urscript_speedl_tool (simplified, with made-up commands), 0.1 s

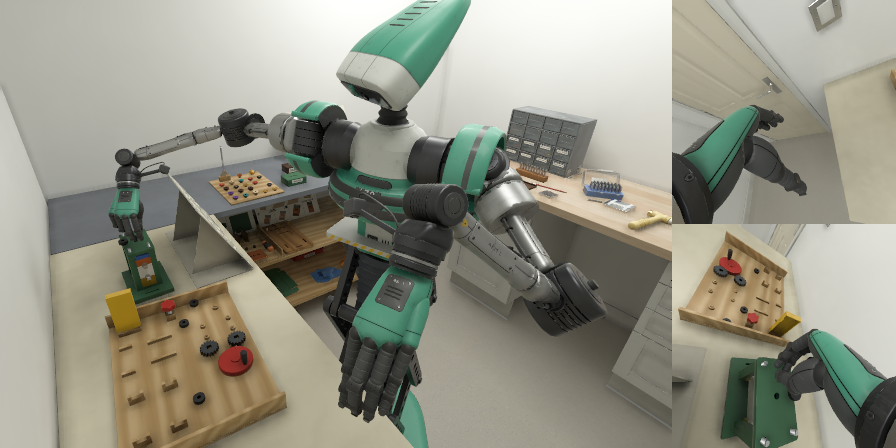R -573 581 972, 0 100 1, 15 1 -99, 0, tips 16 42 123, 24 56 125, 7 55 124, -10 40 64, -21 39 58. L 53 397 341, 0 100 0, 55 0 84, 96, tips 15 12 123, 21 -106 124, 4 -106 125, -13 -107 122, -28 -104 102. Base. Camera 1631, 1 48 88, 100 -2 0

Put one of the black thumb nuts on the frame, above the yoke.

right: speedl(in_tool([-0.197, -0.022, -0.015, 0.02, 0.04, 0.68]), a=5)
right: rq_move(164)
right: set_thumb([0.000, -0.020, 0.000])
right: set_index([-0.013, 0.026, -0.001])
right: set_middle([0.001, 0.047, 0.009])
right: set_ring([0.000, 0.000, 0.000])
right: set_little([0.000, 0.000, 0.000])
left: speedl(in_tool([0.000, 0.000, 0.000, 0.00, 0.00, 0.00]), a=5)
left: rq_move(0)
left: set_thumb([0.000, 0.000, 0.000])
left: set_index([0.000, 0.000, 0.000])
left: set_middle([0.000, 0.000, 0.000])
left: set_ring([0.000, 0.000, 0.000])
left: set_little([0.000, 0.000, 0.000])
set_base([0.000, 0.000, 0.00])
